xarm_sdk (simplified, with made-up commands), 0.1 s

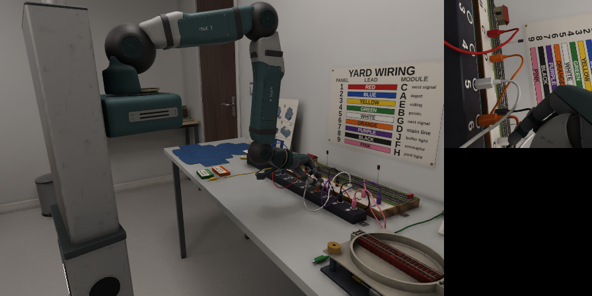R 568 -170 78, 41 -55 -72, 91 28 31, 5, tips 11 35 124, 17 63 126, 7 46 63. Base. Camera -174 -684 417, 56 79 -24, 81 -59 -4
arm.set_servo_cartesian([567.6, -169.7, 78.0, 156.9, 38.2, 92.3])
arm.set_gripper_position(40)
arm.move_thumb(10.5, 34.8, 123.5)
arm.move_index(16.9, 63.3, 126.5)
arm.move_middle(6.9, 45.5, 62.6)
base.move(0.0, 0.0, 0.0)

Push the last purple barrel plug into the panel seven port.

arm.set_servo_cartesian([541.3, -143.9, 121.8, 156.3, 37.2, 93.5])
arm.set_gripper_position(52)
arm.move_thumb(12.5, 32.9, 123.5)
arm.move_index(15.8, 63.3, 125.5)
arm.move_middle(6.9, 44.5, 67.6)
